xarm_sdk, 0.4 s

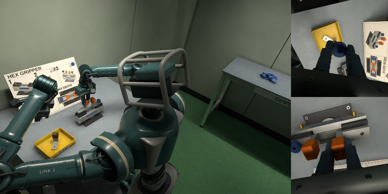R 500 -79 138, 0 0 -100, 4 100 0, 19. L 409 254 302, 42 2 -91, 81 -45 37, 25. Base. Camera -244 567 916, 39 -71 -58, -80 -57 16
right.set_servo_cartesian([499.6, -78.9, 138.4, -179.7, 0.1, 178.0])
right.set_gripper_position(150)
left.set_servo_cartesian([408.6, 253.7, 301.6, 157.9, -11.9, 65.8])
left.set_gripper_position(191)
base.move(0.0, 0.0, 0.0)

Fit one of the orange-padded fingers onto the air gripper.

right.set_servo_cartesian([499.5, -78.9, 127.9, -179.8, 0.2, 178.0])
right.set_gripper_position(80)
left.set_servo_cartesian([408.5, 253.7, 301.7, 157.9, -11.9, 65.8])
left.set_gripper_position(122)
base.move(-0.1, 0.0, 0.0)
